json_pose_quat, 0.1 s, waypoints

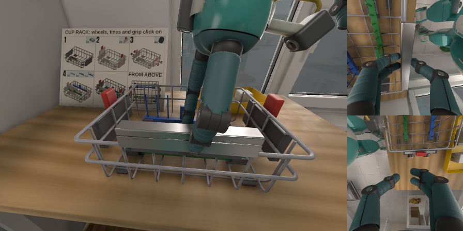R 299 -288 257, -5 3 -100, 92 -38 -5, 21, tips 0 -20 145, 12 19 146, -12 19 147. L 303 -86 132, -9 20 -98, -91 39 16, 19, tips 0 19 145, 12 -17 145, -12 -16 145. Base. Head -16 31. Camera 194 -25 230, 82 -24 -51, -28 -96 0
{"right": {"position": [0.299, -0.288, 0.257], "rotation": [0.024, -0.831, -0.556, 0.013], "gripper": 0.021, "thumb": [0.000, -0.020, 0.145], "index": [0.012, 0.019, 0.146], "middle": [-0.012, 0.019, 0.147]}, "left": {"position": [0.303, -0.086, 0.132], "rotation": [0.017, -0.542, 0.833, 0.109], "gripper": 0.019, "thumb": [0.000, 0.019, 0.145], "index": [0.012, -0.017, 0.145], "middle": [-0.012, -0.016, 0.145]}, "base": [0.000, 0.000, 0.000], "head": [-0.285, 0.540]}

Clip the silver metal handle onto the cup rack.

{"right": {"position": [0.299, -0.289, 0.257], "rotation": [0.024, -0.829, -0.559, 0.014], "gripper": 0.020, "thumb": [0.000, -0.019, 0.145], "index": [0.012, 0.017, 0.146], "middle": [-0.012, 0.018, 0.147]}, "left": {"position": [0.303, -0.086, 0.133], "rotation": [0.016, -0.542, 0.833, 0.111], "gripper": 0.029, "thumb": [0.000, 0.026, 0.145], "index": [0.012, -0.025, 0.146], "middle": [-0.012, -0.024, 0.146]}, "head": [-0.281, 0.540]}
